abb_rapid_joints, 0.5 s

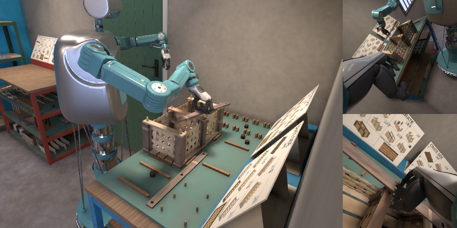R joints 67 34 -67 103 33 -114 103, 516 -230 211, 0 0 -100, 62 -79 0, 14, tips 17 26 107, 17 66 108, 6 44 68. L joints 51 77 -39 104 113 -78 -55, 401 351 280, 0 0 -100, -24 97 0, 25, tips 17 -19 107, 17 -75 107, 6 -43 74. Torso joints 373. Base. Camera 239 -1161 655, 12 90 -43, 99 -13 2
T_ROB_R: MoveAbsJ [67.3,34.2,-67.0,103.1,32.9,-113.5,103.0], vmax, fine, tool0;
T_ROB_R: g_MoveTo 14.4;
T_ROB_R: Set_thumb [17.4,25.8,106.8];
T_ROB_R: Set_index [17.3,66.4,107.6];
T_ROB_R: Set_middle [6.4,44.0,67.6];
T_ROB_L: MoveAbsJ [50.6,77.1,-38.5,103.6,112.9,-78.2,-55.1], vmax, fine, tool0;
T_ROB_L: g_MoveTo 25.3;
T_ROB_L: Set_thumb [16.8,-18.9,106.8];
T_ROB_L: Set_index [16.5,-75.1,107.5];
T_ROB_L: Set_middle [6.2,-43.5,73.8];
Set_torso [373.2];
Set_base [0.0,0.0,0.0];

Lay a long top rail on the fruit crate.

T_ROB_R: MoveAbsJ [68.0,34.3,-67.2,103.3,33.6,-113.7,103.1], vmax, fine, tool0;
T_ROB_R: g_MoveTo 0.1;
T_ROB_R: Set_thumb [17.4,35.9,102.7];
T_ROB_R: Set_index [19.3,55.5,102.7];
T_ROB_R: Set_middle [6.4,44.0,66.6];
T_ROB_L: MoveAbsJ [50.6,77.1,-38.5,103.6,113.0,-78.3,-55.0], vmax, fine, tool0;
T_ROB_L: g_MoveTo 25.2;
T_ROB_L: Set_thumb [16.7,-18.8,106.7];
T_ROB_L: Set_index [16.5,-75.1,107.4];
T_ROB_L: Set_middle [6.2,-43.4,73.2];
